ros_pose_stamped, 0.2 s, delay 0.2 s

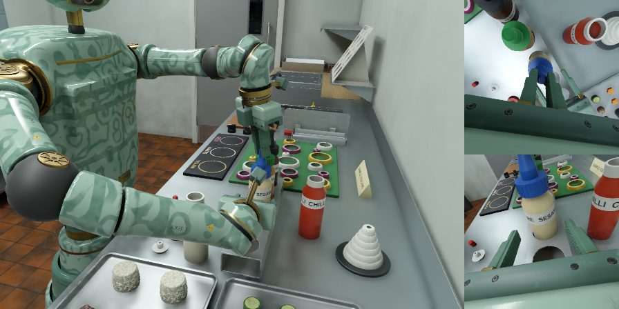R 540 -96 985, 0 95 -30, 100 0 -1, 72. L 541 -40 1089, 13 13 -98, 70 -71 0, 15. Base. Camera 648 -761 1387, -22 89 -39, 97 25 2
right_pose: {position: {x: 0.5399, y: -0.0958, z: 0.9848}, orientation: {x: -0.571, y: -0.570, z: -0.416, w: 0.420}}
right_gripper: {position: 0.0722}
left_pose: {position: {x: 0.5410, y: -0.0402, z: 1.0890}, orientation: {x: -0.922, y: -0.377, z: -0.087, w: 0.033}}
left_gripper: {position: 0.0145}
base: {forward: 0.0000, left: 0.0000, turn_left: 0.000}

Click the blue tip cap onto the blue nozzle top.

right_pose: {position: {x: 0.5395, y: -0.0955, z: 0.9850}, orientation: {x: -0.571, y: -0.570, z: -0.416, w: 0.420}}
left_pose: {position: {x: 0.5409, y: -0.0400, z: 1.0892}, orientation: {x: -0.922, y: -0.377, z: -0.087, w: 0.033}}
left_gripper: {position: 0.0315}
base: {forward: 0.0000, left: 0.0001, turn_left: 0.000}
